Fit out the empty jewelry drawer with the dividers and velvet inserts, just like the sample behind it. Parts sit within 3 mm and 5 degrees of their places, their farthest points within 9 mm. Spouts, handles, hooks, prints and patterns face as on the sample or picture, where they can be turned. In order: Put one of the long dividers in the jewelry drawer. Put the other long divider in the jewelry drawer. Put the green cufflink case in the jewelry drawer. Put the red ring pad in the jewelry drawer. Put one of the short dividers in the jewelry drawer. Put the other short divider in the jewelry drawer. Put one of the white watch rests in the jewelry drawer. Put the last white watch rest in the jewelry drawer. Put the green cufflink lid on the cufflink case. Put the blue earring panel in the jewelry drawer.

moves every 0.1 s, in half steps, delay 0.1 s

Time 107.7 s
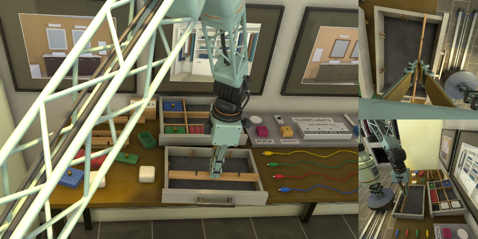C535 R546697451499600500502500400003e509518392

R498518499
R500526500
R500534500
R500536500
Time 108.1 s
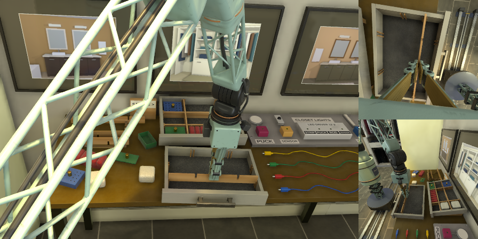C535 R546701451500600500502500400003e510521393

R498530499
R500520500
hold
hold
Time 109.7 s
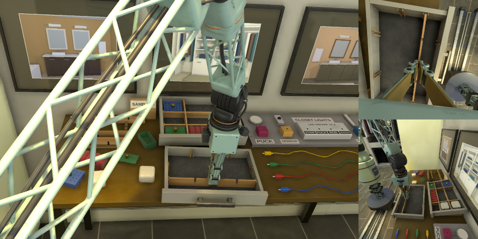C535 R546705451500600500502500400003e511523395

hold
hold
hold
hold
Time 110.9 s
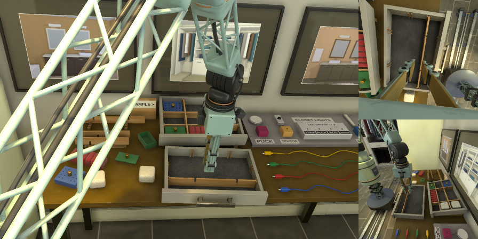C535 R538690457500600500502500400026e504514391

R416496565502498501500
R415500567
R415500567
R415502567504498501500
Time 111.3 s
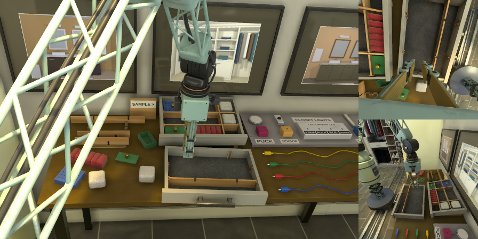C535 R520689472500600500503500400026e491515398

R415502567
R415500567
R416500569503498503500
R416502565
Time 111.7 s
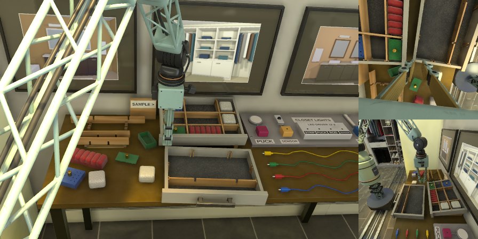C535 R502689487500600501505501400026e479519406

R416502565504498501500
R415502567504498501500
R417500567
R417500565506498502500
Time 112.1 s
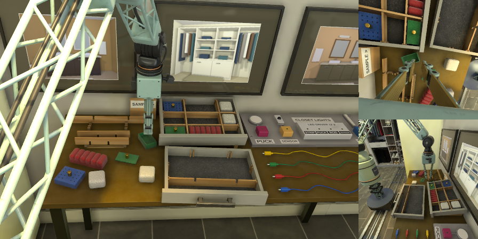C535 R483689501500600502506502400026e467524413

R415502567
R415500567
R417502567504498501500
R417502565
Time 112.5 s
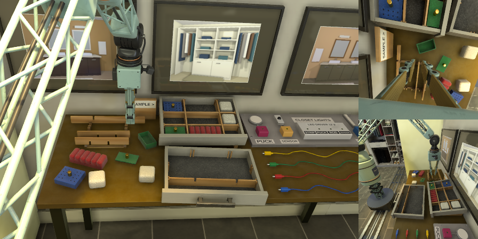C535 R465689516500600503507503400026e456532419

R418502564
R422508565506498502500
R429514557
R446522541
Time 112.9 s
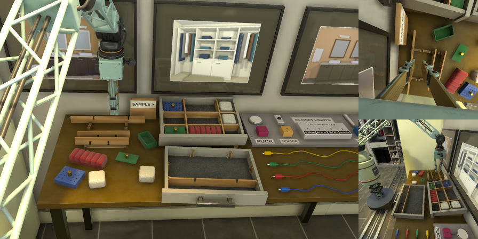C535 R447690530500600503508503400026e445542426

R465528529
R485524514
R496516505
hold
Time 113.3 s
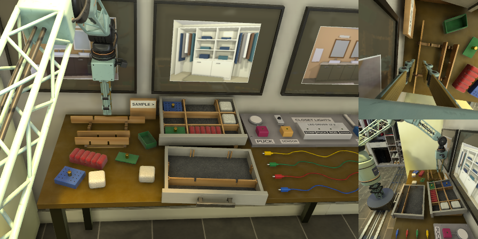C535 R440695535500600504508504400026e440551430

hold
hold
hold
hold
hold
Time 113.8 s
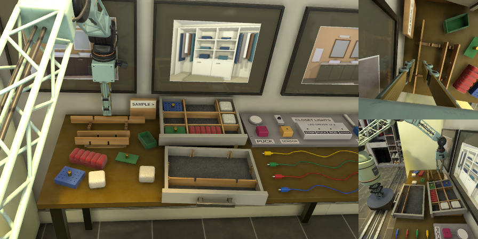C535 R440695535499600505508505400026e440550430

R502516501
R501532503
R499542502
R499540502
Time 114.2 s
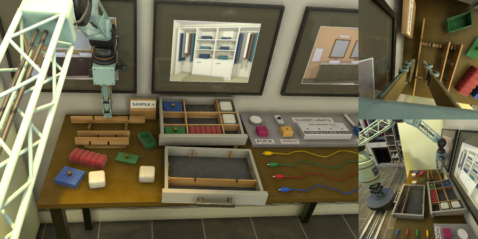C535 R441700536499600505508505400026e441553430

R499528502
R499516502
R500504500
R500502500
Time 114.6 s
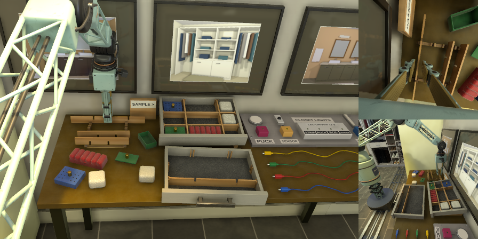C535 R440705536499600505508505400026e440557432

hold
hold
R500500500500500500474
hold
hold
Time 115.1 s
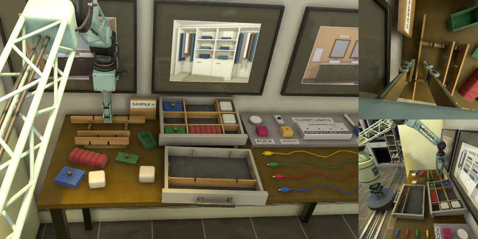C535 R440705536499600505508505400021e440557432

hold
hold
hold
hold
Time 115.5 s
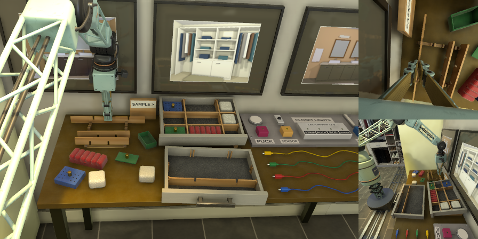C535 R441705536499600505508505400004e440557432

hold
R500496500
R500482500
R500464500
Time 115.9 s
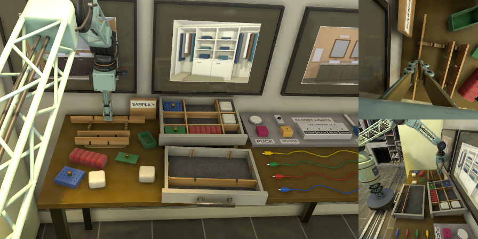C535 R441705536499600505508505400003e440557432

R502440501
R505422497
R516412489
R530420480497500501500
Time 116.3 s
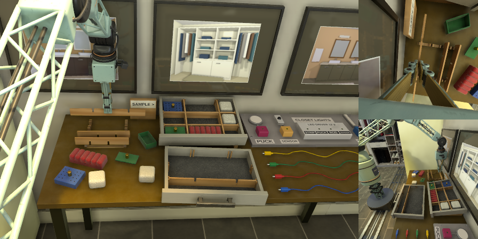C535 R441693536499600506508506401003e441549429

R550434470
R568452459496502501500
R579474450
R585488446496502501500
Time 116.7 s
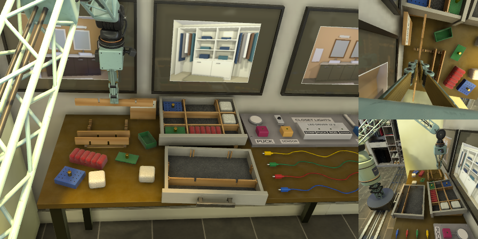C535 R451678529499600506508506400003e447535422

R588496445
R590500445496502501500
R590500443
R590500445
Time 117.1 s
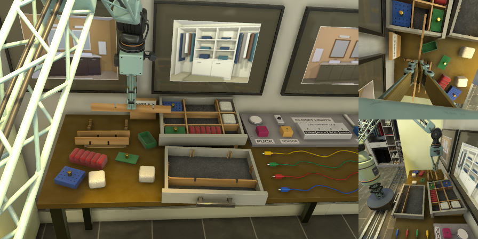C535 R470677517498600505506505400003e458527416

R588498445496502499500
R588502445
R588500443496502499500
R590498445496502499500
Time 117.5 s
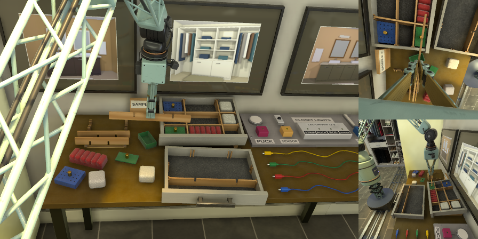C535 R490677505497600504505504400003e470521410

R590500445
R588500443496502501500
R588498443
R590500445496502499500
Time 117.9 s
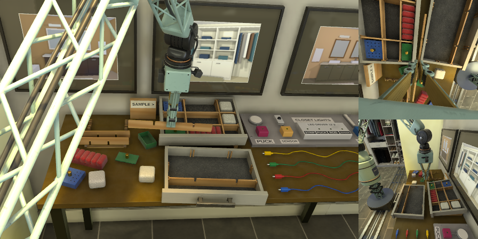C535 R509677492497600503504503400003e482517404

R588500445
R587502447496500499500
R585508448496502499500
R579520450
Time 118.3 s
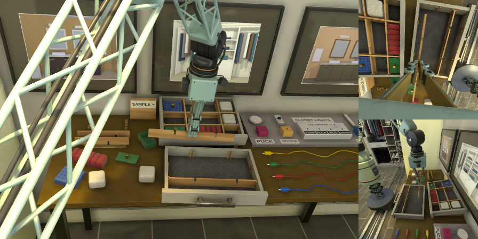C535 R528677480496600502503502400003e494515397

R566538459
R550552468
R530556480
R513546492499500497500
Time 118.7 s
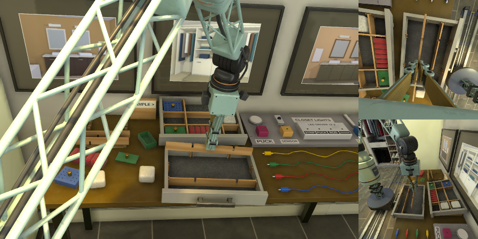C535 R544686470495600500502500400003e506521396

R505532497
R500518500
R498504499
R500502500
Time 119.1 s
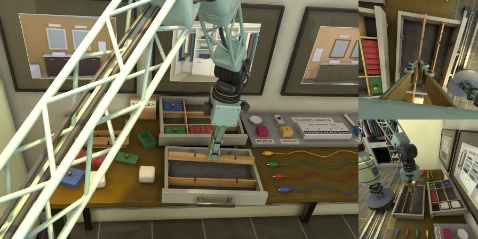C535 R545692469496600500502500400003e507524397

hold
hold
hold
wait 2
R500504500
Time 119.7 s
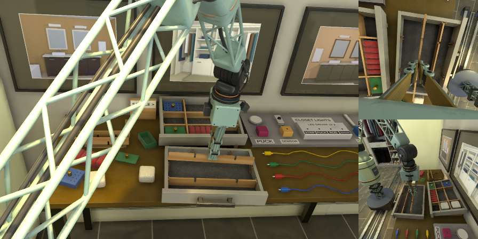C535 R545692469496600500502500400003e507524397

R500508500
R500510500
R500510500
R502508501
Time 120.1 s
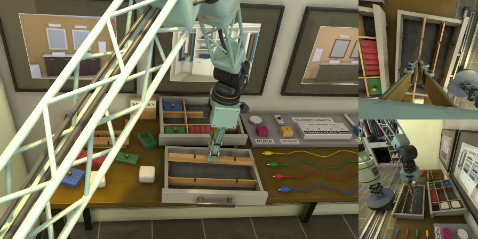C535 R545694469496600500502500400003e507525398

R504506501
R504504499
R504504499
R500506500501500498500
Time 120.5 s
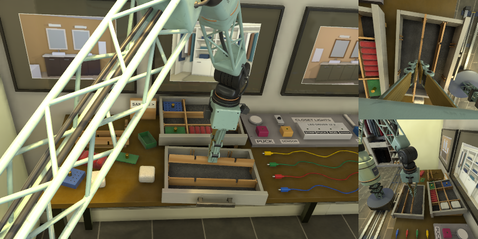C535 R546696469496600500502500400003e508526398

R499508502499500496500
R498506499499500496500
hold
R500500500
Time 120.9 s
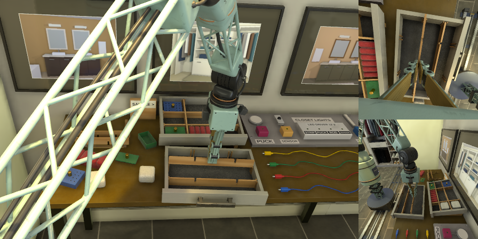C535 R545697469499600500502500400003e507526399

hold
hold
R502500501
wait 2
R500504500
R498508499
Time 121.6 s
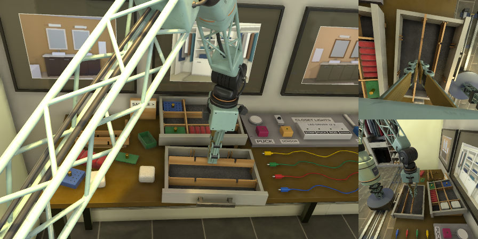C535 R546697469499600499502500400003e507526399

R497516501
R497526501
R500534500
R500536500
